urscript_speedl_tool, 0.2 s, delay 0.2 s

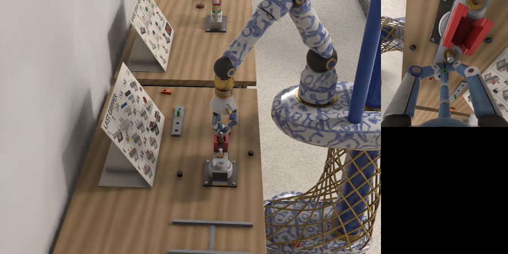R 92 1143 1518, -2 100 1, -98 -2 21, 7, tips 0 -10 145, 10 6 146, -11 7 146. Base. Camera 2142, -1 60 80, 100 2 0

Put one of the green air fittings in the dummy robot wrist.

speedl(in_tool([0.002, -0.002, -0.020, 0.00, 0.00, 0.00]), a=5)
rq_move(233)
set_thumb([0.000, 0.000, 0.000])
set_index([0.000, 0.000, 0.000])
set_middle([0.000, 0.000, 0.000])
set_base([0.000, 0.000, 0.00])
